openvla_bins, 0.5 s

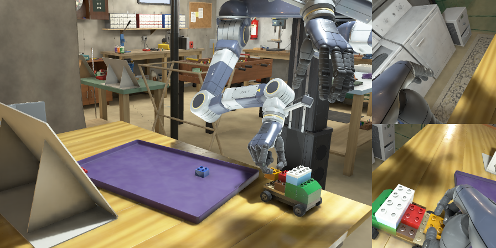R 236 131 970, 21 98 1, -75 17 -64, 13, tips 17 28 106, 17 66 109, 7 44 65, -10 42 58, -21 41 53. L 245 -70 720, -17 95 25, -19 -28 94, 96, tips 15 12 123, 21 -106 124, 4 -106 125, -13 -107 122, -28 -104 102. Base. Camera 1426, 1 -96 -27

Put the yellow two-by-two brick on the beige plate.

129 128 127 128 128 128 0 128 128 128 128 128 128 128 128 128 128 128 128 128 128 128 128 128 128 128 128 128 255 128 128 128 128 128 128 128 128 128 128 128 128 128 128 128 128 128 128
